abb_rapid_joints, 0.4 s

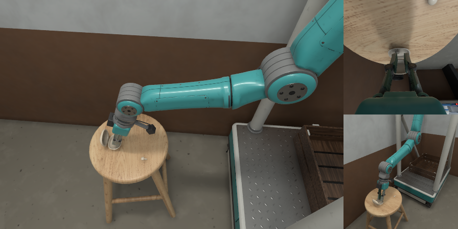R joints -1 11 68 0 -58 1, 884 10 494, 35 0 -94, -1 100 0, 17. Camera 657 425 1215, 5 -60 -80, -100 -9 0
MoveAbsJ [-1.0,10.6,68.3,-0.1,-58.5,0.6], vmax, fine, tool0;
g_MoveTo 16.6;

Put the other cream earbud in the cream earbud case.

MoveAbsJ [-5.0,1.2,81.4,0.2,-64.0,-0.8], vmax, fine, tool0;
